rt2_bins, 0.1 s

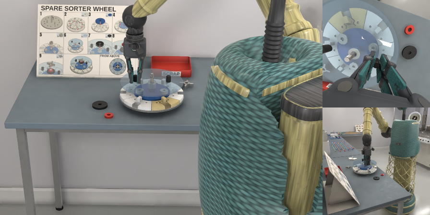R 770 -109 108, 0 0 -100, 61 79 -1, 14. Base. Camera -723 932 958, 69 -54 -47, -61 -79 2

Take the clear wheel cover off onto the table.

0 128 128 131 128 128 128 255 128 128 128
